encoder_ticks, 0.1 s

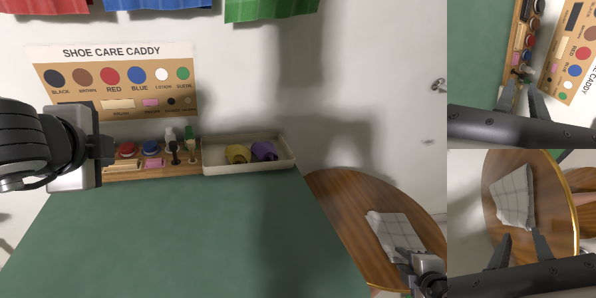R joints -29 22 28 92 -147 23 77, 325 -545 669, 71 -35 -61, -63 6 -77, 36. L joints 79 46 -71 134 -138 94 -14, 464 140 1027, 76 -3 -64, 64 -3 77, 24. Torso joints 377. Base. Head -10 37. Camera 126 -15 1265, 79 -14 -60, -17 -98 0
1722,2299,2369,3089,373,2314,2919,36,2942,2575,1244,3568,480,3117,1884,24,377,0,0,2048,1935,2469

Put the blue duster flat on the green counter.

1698,2297,2387,3132,374,2338,2929,36,2941,2576,1243,3568,479,3116,1884,24,378,0,0,2048,1935,2469
